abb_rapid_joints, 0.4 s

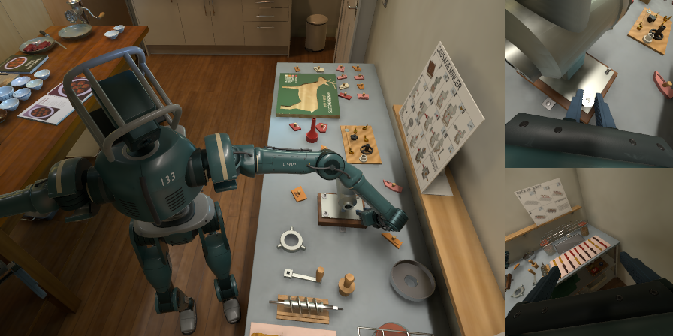R joints 97 86 -64 124 -67 50 -2, 432 -241 499, 66 64 -40, 70 -72 0, 110. L joints 67 81 -124 44 -76 87 146, 94 718 71, -70 -8 -71, -11 99 0, 22. Torso joints 474. Base. Camera 736 199 1118, -68 10 -73, 20 98 -5
T_ROB_R: MoveAbsJ [97.3,86.2,-64.2,123.6,-67.5,50.4,-2.1], vmax, fine, tool0;
T_ROB_R: g_MoveTo 110.0;
T_ROB_L: MoveAbsJ [67.0,81.4,-123.7,44.4,-75.6,86.7,145.7], vmax, fine, tool0;
T_ROB_L: g_MoveTo 21.7;
Set_torso [473.6];
Set_base [0.0,0.0,0.0];

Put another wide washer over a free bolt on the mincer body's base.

T_ROB_R: MoveAbsJ [97.3,86.2,-64.2,123.6,-67.4,50.5,-2.1], vmax, fine, tool0;
T_ROB_L: MoveAbsJ [68.2,82.3,-123.2,45.6,-77.0,87.5,146.3], vmax, fine, tool0;
T_ROB_L: g_MoveTo 18.4;
Set_base [-0.1,0.0,0.0];
